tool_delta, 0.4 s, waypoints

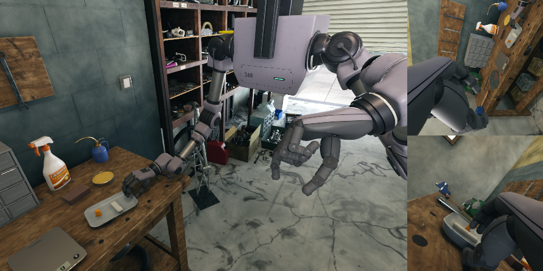R -343 680 732, -51 70 -50, -45 -71 -54, 35, tips 16 22 123, 23 72 125, 5 72 125, -13 72 121, -33 73 110. L 140 234 280, -45 77 -45, 81 14 -57, 22, tips 15 -21 124, 23 -73 125, 5 -43 74, -11 -40 66, -27 -38 59. Base. Camera 709, -1 47 88, 100 3 0

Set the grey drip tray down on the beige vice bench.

R495501477501499501523t497478501i500500500m500500500r500500500l500500500 L501501499500500500501t500500500i499501500m500499500r500500500l500500500 B500500500
